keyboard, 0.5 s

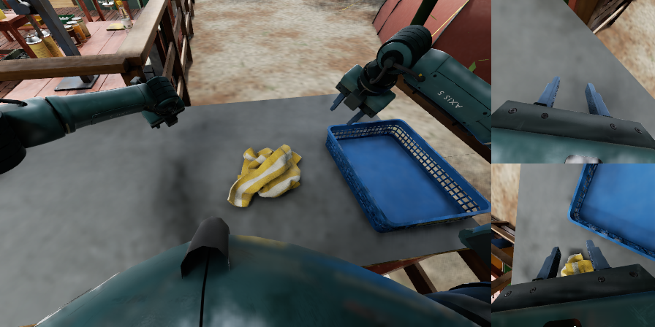R 268 334 458, -3 92 40, 67 31 -67, 50. L -268 420 539, -34 78 52, 75 -11 65, 49. Base. Head -8 50. Camera 1300, 0 77 64, 100 0 0

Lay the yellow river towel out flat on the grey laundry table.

R> a12 w2 k3 q6 l2 L> d17 r23 s23 k1 q11 l9
